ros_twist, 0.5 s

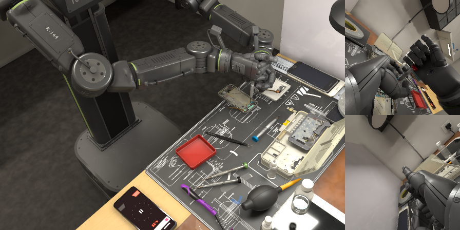R 570 216 162, 40 92 -3, 92 -40 -1, 0, tips 46 84 66, 19 39 48, 4 38 45, -10 35 39, -24 38 54. L 543 154 87, 0 -100 0, -100 0 0, 12, tips 14 -22 91, 14 -57 92, 5 -37 62, -8 -34 55, -18 -33 50. Base. Camera 937 -415 763, -53 39 -75, 69 72 -11

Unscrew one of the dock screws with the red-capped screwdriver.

right_twist: {linear: {x: 0.000, y: 0.000, z: -0.002}, angular: {x: 0.00, y: 0.00, z: 0.00}}
right_gripper: {position: 0.000}
right_thumb: {thumb_x: 0.000, thumb_y: 0.000, thumb_z: 0.000}
right_index: {index_x: 0.000, index_y: 0.000, index_z: 0.000}
right_middle: {middle_x: 0.000, middle_y: 0.000, middle_z: 0.000}
right_ring: {ring_x: 0.000, ring_y: 0.000, ring_z: 0.000}
right_little: {little_x: 0.000, little_y: 0.000, little_z: 0.000}
left_twist: {linear: {x: 0.000, y: 0.000, z: 0.000}, angular: {x: 0.00, y: 0.00, z: 0.00}}
left_gripper: {position: 0.012}
left_thumb: {thumb_x: 0.000, thumb_y: 0.000, thumb_z: 0.000}
left_index: {index_x: 0.000, index_y: 0.000, index_z: 0.000}
left_middle: {middle_x: 0.000, middle_y: 0.000, middle_z: 0.000}
left_ring: {ring_x: 0.000, ring_y: 0.000, ring_z: 0.000}
left_little: {little_x: 0.000, little_y: 0.000, little_z: 0.000}
cmd_vel: {linear: {x: 0.000, y: 0.000}, angular: {z: 0.000}}
